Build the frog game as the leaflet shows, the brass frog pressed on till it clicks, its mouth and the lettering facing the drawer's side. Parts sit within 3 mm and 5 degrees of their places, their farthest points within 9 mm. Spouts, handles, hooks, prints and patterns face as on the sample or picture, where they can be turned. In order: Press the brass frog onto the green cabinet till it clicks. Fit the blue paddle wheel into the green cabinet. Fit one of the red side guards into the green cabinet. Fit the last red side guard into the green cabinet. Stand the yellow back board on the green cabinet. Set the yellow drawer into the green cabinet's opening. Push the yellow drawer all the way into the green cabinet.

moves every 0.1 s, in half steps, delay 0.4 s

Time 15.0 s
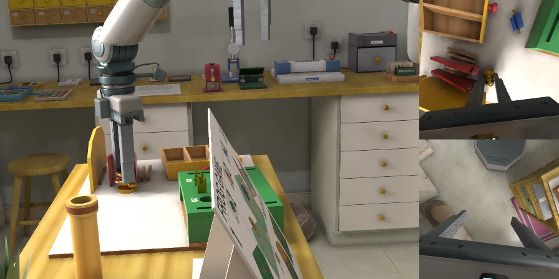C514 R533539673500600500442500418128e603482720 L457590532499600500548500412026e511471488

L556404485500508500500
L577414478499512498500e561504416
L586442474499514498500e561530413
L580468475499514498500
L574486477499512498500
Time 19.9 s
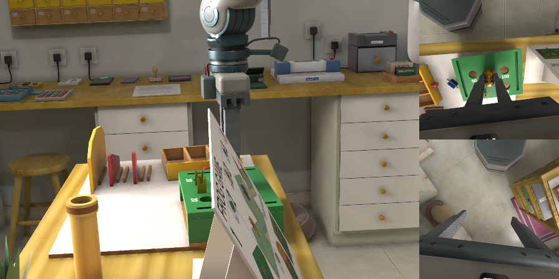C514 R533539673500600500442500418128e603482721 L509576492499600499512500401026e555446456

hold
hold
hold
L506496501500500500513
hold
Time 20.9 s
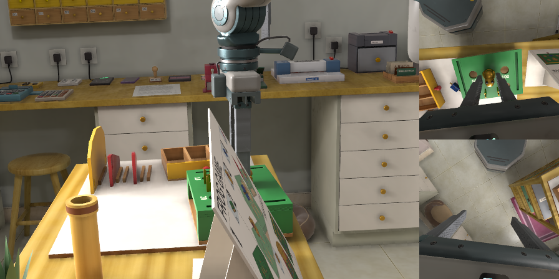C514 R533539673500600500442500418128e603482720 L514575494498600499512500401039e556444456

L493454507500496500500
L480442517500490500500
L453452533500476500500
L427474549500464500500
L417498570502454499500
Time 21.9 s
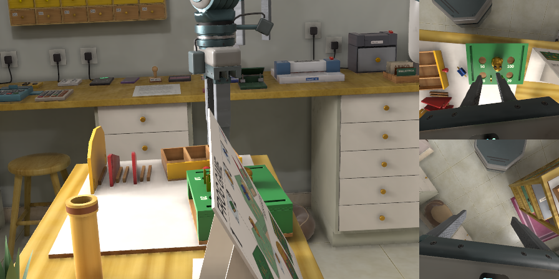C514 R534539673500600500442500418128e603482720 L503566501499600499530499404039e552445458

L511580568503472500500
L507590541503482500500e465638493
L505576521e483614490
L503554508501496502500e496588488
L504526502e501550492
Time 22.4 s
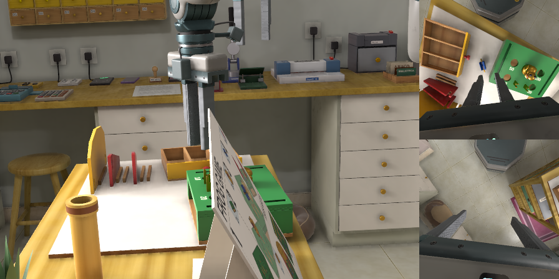C514 R534539673500600500442500418128e603482720 L496573523500600499561499421033e535463461

Le500524497
hold
hold
hold
L502504496e498502501
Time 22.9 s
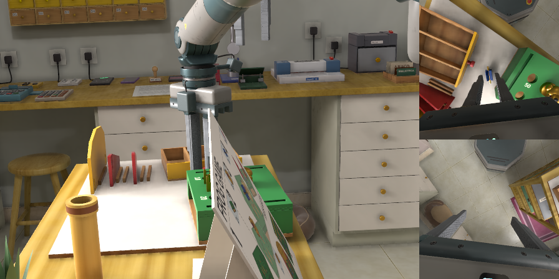C514 R533539673500600500442500418128e603482720 L497588529500600500568500427033e531484460

L502514496e495504503
L502526496e496514501
L500532497
L503530498
L503522498
L504512499
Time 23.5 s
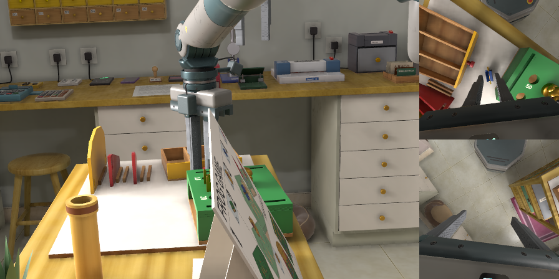C514 R533539673500600500442500418128e603482720 L497590529500600500568500426033e531485460

hold
hold
hold
L502496499501500502484
hold
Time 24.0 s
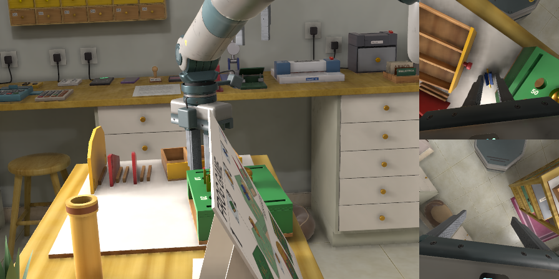C514 R533539673500600500442500418128e603482720 L497596528500600500568500426033e529487461

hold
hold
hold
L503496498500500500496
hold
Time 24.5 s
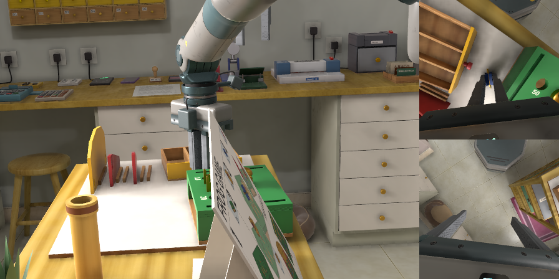C514 R533539673500600500442500418128e603482720 L497596529500600500568501426020e530488461

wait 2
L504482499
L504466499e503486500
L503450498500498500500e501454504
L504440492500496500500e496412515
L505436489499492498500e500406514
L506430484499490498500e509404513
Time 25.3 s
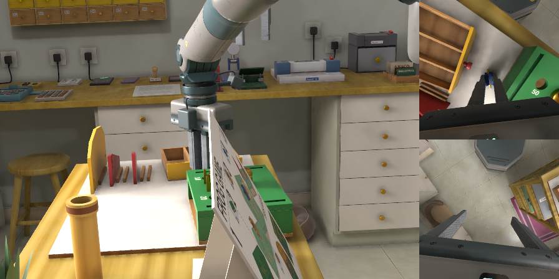C514 R533539673500600500442500418128e603482720 L497595528500600500568501426020e531489460

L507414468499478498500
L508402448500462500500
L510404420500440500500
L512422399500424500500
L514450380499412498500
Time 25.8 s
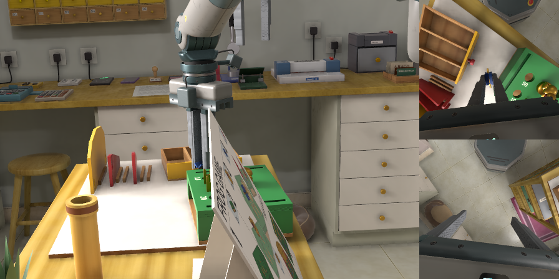C514 R533539673500600500442500418128e603482721 L497584527500600500570500429020e531473462

L513478376499408498500
L513514386497414500500
L511542407497430500500
L507552441497456500500
L505546469498478501500
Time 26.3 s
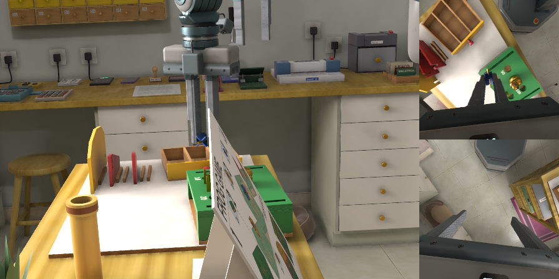C514 R534539673500600500442500418128e603482720 L499566508500600501596500472020e548444461

L503528490
hold
L503500500500500500500
hold
hold
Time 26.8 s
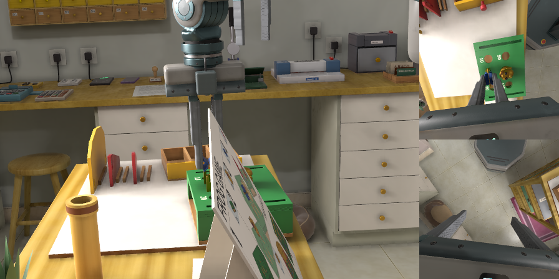C514 R533539673500600500442500418128e603482720 L500574492500600500599500512020e549445460

L503502500
L502508499498500501500
L502512499
L502514499
L503512500
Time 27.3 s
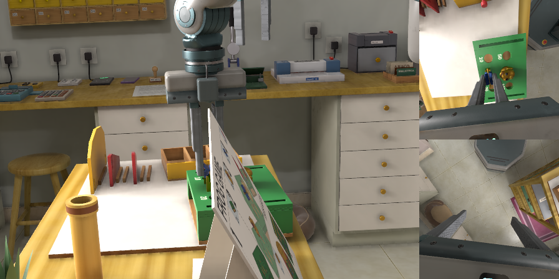C514 R533539673500600500442500418128e603482720 L500575492500600500599500512020e548445460

L503512500
hold
hold
hold
hold
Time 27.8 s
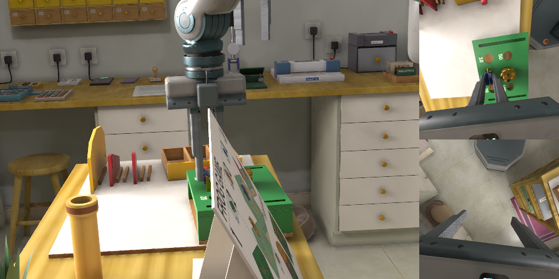C514 R533539673500600500442500418128e603482720 L500578492500600499599500512020e547447460

L503500500
L503496500500500500510
L503496500500500500509
hold
hold
L503494500
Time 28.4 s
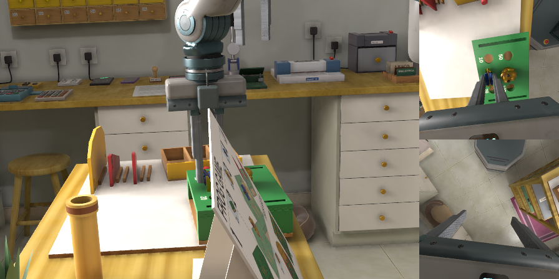C514 R533539673500600500442500418128e603482720 L500578492500600499599500512020e547447460

L503484500
L503470500
L503448500
L501436502
L494444512
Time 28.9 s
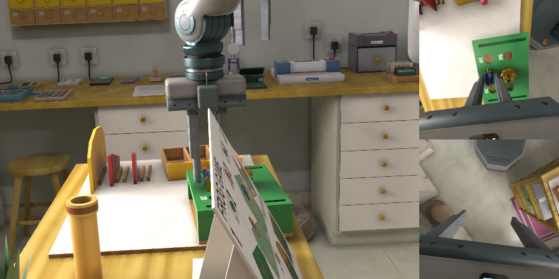C514 R533539673500600500442500418128e603482720 L500578492500600500599500512029e547447460

L484464523
L465486547500502500500
L445500568500504500490
L430508588e425560518
L425512594501504502500e419572520
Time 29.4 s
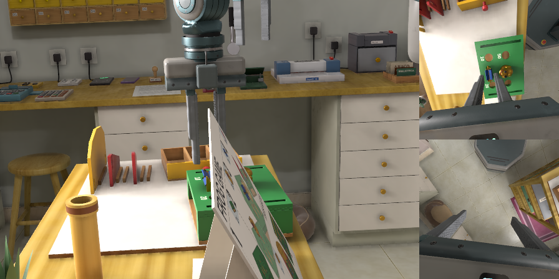C514 R534539673500600500442500418128e603482720 L499568493500600499599500512029e551441461

L426512593e421576524
L430512588501504502500e425576526
L437510581e432578525
L441508576
L445508571501502502500e437522556
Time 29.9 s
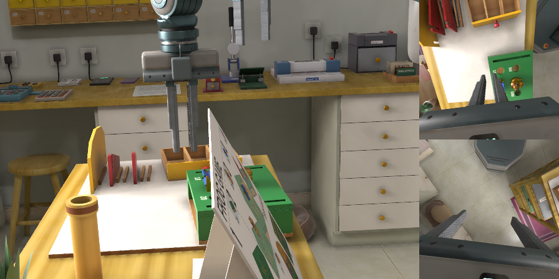C514 R533539673500600500442500418128e603482720 L488569507500600499600500510019e540450464

L438508575501504502500e426474601
L432512587e421462624
L422514598501506502500e419476635
L420516602e425502626
L422516598504504502500e433516618
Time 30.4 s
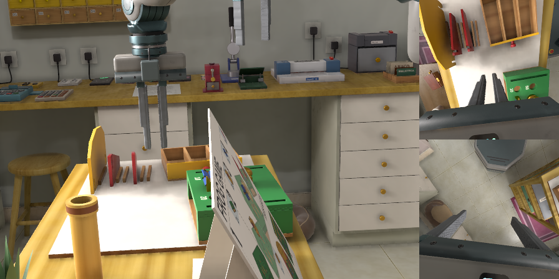C514 R533539673500600500442500418128e603482720 L474571524500600499600500508019e526462471

L426514593504504502500e442524609
L441510576e456524590
L457506557e467524567
L477502533501502502500
L489498515
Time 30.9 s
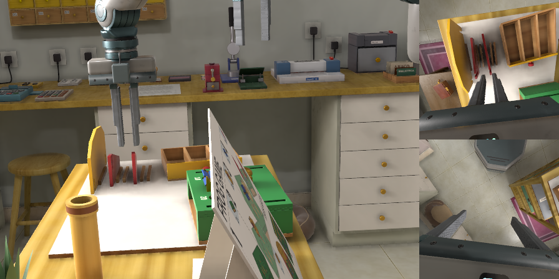C514 R533539673500600500442500418128e603482720 L456576545501600499600499505019e507459502

hold
hold
hold
L504506502
L506518501
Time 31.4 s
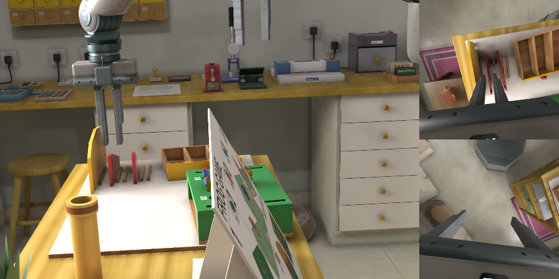C514 R533539673500600500442500418128e603481720 L448577555500600500600500503019e504462510

L506538501
L503552500
L502558499
L502554499
L502542499500500503500
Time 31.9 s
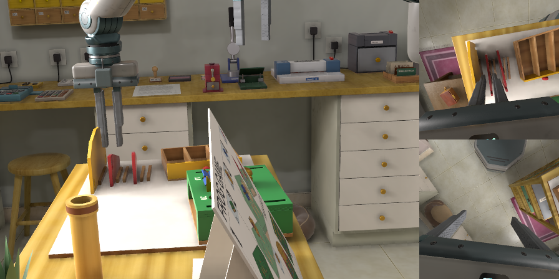C514 R533539673500600500442500418128e603481720 L449579555500600500600500503019e503462510

L503528500
L503514500
hold
L503500500500500500500
hold
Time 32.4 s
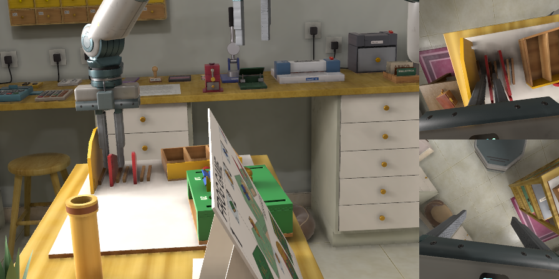C514 R533539673500600500442500418128e603481720 L448591555500600500600500503019e500469514

L503496500500500500481
hold
hold
hold
hold
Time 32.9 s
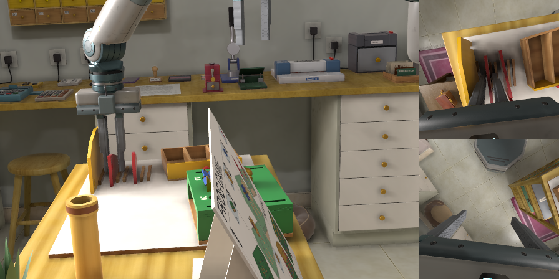C514 R533539673500600500442500418128e603481720 L448592555500600500600500503018e500470514

hold
L503482500
L502464499
L505432494500508500500
L510406486499518498500
L520388469497544500500
L529388450496568498500
L536406433496590498500
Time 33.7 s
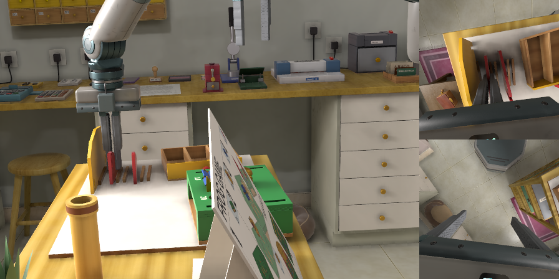C514 R533539673500600500442500418128e603481720 L448589555499600500600501503006e501467512

L541428422497604495500
L543452416495610493500
L543468416495614493500
L543480416494614495500
L543486416495614493500
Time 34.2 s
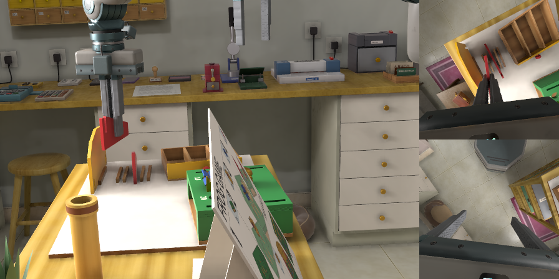C514 R533539673500600500442500418128e603481720 L452569548499600499595500468006e508459499

L546490416494614492500
L547492418496614491500
L548494422496612491500
L550494426496608491500
L551494433496600491500
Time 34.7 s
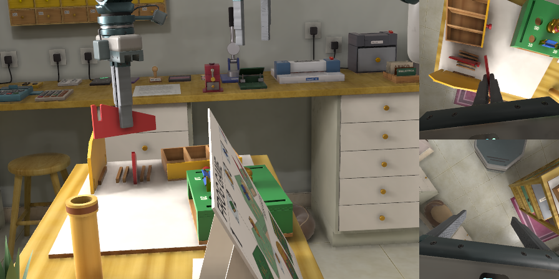C514 R533539673500600500442500418128e603482721 L461562528501600496532496406006e521466475

L547494442496590491500
L544494447498586490500e540672462
L549494444498592490500e541678478
L559494431496600488500e549642483
L565494430496602488500
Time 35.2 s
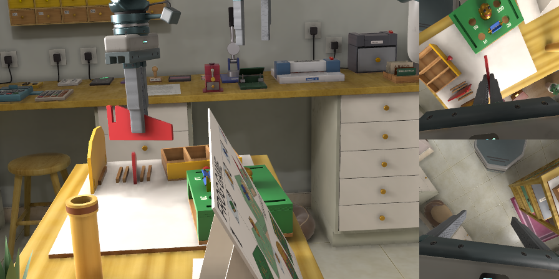C514 R533539673500600500442500418128e603482720 L471561512502600492455494411006e532487458

L566492434496602488500e553556478
L563492441497600485500e553518470
L563492444497598485500e554492465
L566492444499600484500e558482461
L570494443500604483500e568480457
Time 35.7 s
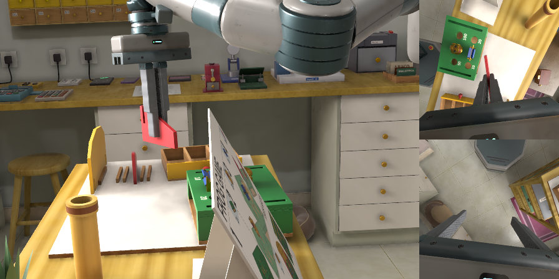C514 R533539673500600500442500418128e603482721 L481560500503599490408499462006e543519454

L573496441500610483500e572480459
L575500443499612481500e576486462
L576508442501612480500e579496466
L575520443501612480500e581506473
L571538445501606480500e586526479
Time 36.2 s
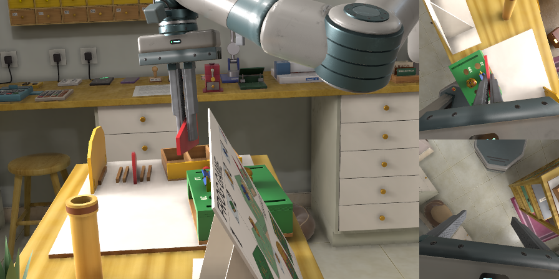C514 R533539673500600500442500418128e603482721 L495560488504599486407509535006e557518445

L563562454502592482500e580532485
L549574466501570484500
L529568479500542490500
L516546491500520497500
L506522498
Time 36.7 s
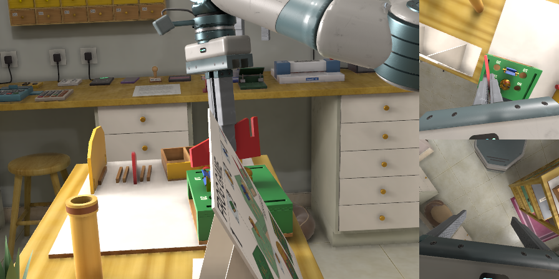C514 R533539673500600500442500418128e603482720 L508563477505598483457518588006e572519440

hold
L503500500
L501498502500500500500
hold
L501498502
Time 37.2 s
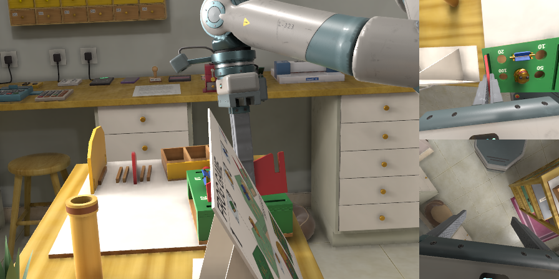C514 R533539673500600500442500418128e603482720 L515576472506598481489519598006e582523439

L502500503500502497500
L501502504
L500504503
L501504502
L502506499
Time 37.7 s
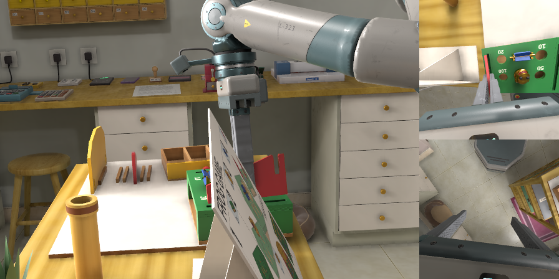C514 R533539673500600500442500418128e603482720 L515576472506598481489519598006e581523439

L503506500
hold
L501502502
L500502500
L498500501
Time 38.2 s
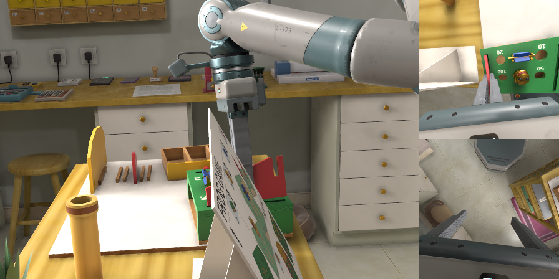C514 R533539673500600500442500418128e603482720 L514577473507598482490519598006e581523439

L501500504503500498500
L501502504509500499500
L501502502520500501500
L502506499528500502500
L502512496529500504500
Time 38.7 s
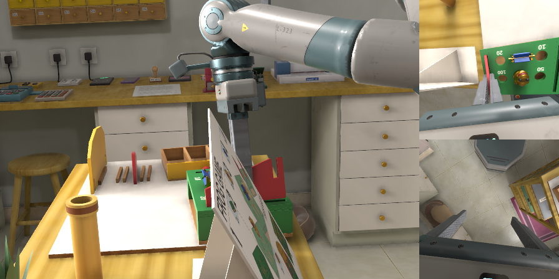C514 R534539673500600500442500418128e603482720 L514578473507598481490519598006e580523439

L502516496522500504500
hold
L502508499506500501500
hold
hold
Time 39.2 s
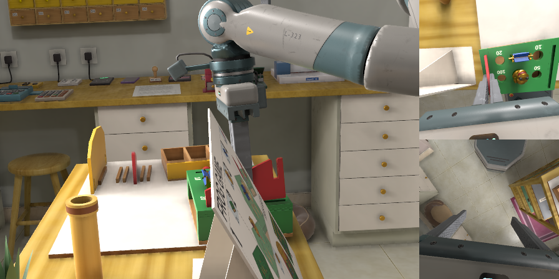C514 R533539673500600500442500418128e603482720 L514579472506600497489504599006e587528440

hold
L503508500
L504512502
L504516502501500502500
L504522502500500503500
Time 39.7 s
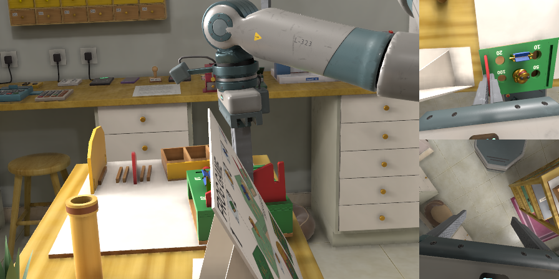C514 R534539673500600500442500418128e603482720 L514579472505600500489500599006e588529440

hold
hold
hold
L503508500502500499500
L503500500500500500512
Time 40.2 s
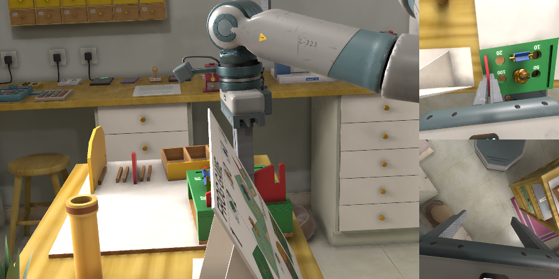C514 R534539673500600500442500418128e603482720 L514580472501600500489500599006e590530440

L503498500
hold
hold
L504492502
L501482502
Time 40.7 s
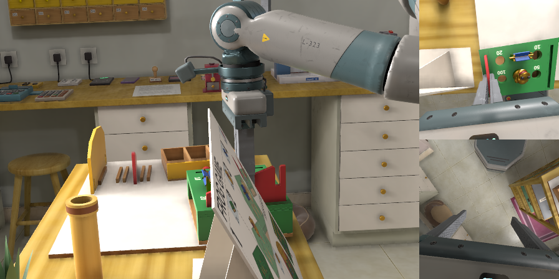C514 R533539673500600500442500418128e603482720 L514580472501600500489500599016e590530440

L500466500
L500440500
L503420500
L502418503
L499430508500496500500
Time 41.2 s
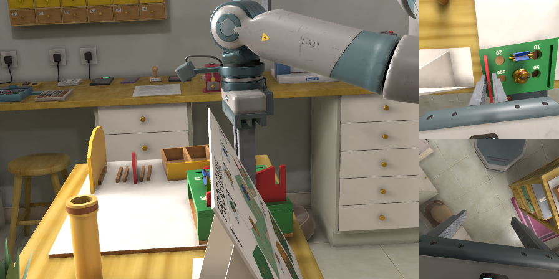C514 R533539673500600500442500418128e603482720 L514579473501600500489501599018e590529440

L482456530500484500500
L466476556500472500500
L448494583500458500500
L438504600500448500500
L432512609500442500500e390452521
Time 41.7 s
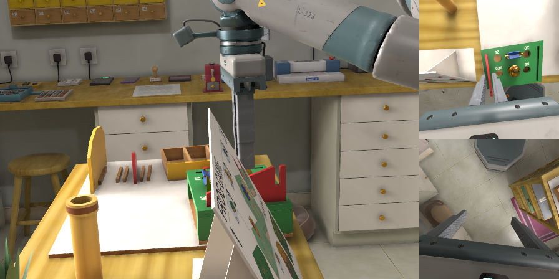C514 R533539673500600500442500418128e603482720 L514564473501600500488500599018e585526439

L431514610498440501500e386442526
L431516610500440503500e387430530
L430518613501440502500e386428539
L430520613501440502500e386424546
L430518613501440502500
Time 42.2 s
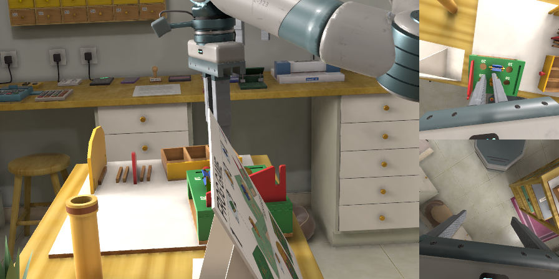C514 R533539673500600500442500418128e603482720 L502564492501600499455501590018e564518443

L429518611501442502500
L428520614502442503500
L429522611502440503500e390374597
L430522613502440503500e392374615
L428518609502440503500e398382630
